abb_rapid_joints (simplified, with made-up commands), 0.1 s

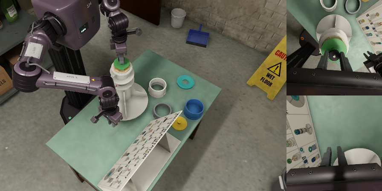R joints 113 56 -129 103 -69 8 53, 468 -318 872, 0 0 -100, -99 17 0, 15. L joints 153 -7 -123 99 -34 54 -115, 390 -90 1083, 0 0 -100, 64 -77 0, 29. Torso joints 699. Base. Camera 856 -755 1915, -26 52 -82, 88 48 2
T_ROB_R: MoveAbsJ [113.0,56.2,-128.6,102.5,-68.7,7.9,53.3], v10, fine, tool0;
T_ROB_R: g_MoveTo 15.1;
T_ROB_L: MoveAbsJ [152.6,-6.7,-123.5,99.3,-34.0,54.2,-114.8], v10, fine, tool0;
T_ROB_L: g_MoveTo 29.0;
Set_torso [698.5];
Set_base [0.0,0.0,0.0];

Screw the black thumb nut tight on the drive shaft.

T_ROB_R: MoveAbsJ [113.0,56.2,-128.6,102.6,-68.7,7.9,53.3], v10, fine, tool0;
T_ROB_L: MoveAbsJ [154.1,-7.5,-125.2,99.6,-30.3,55.0,-139.3], v80, fine, tool0;
T_ROB_L: g_MoveTo 19.2;
Set_base [-0.1,-0.1,0.0];
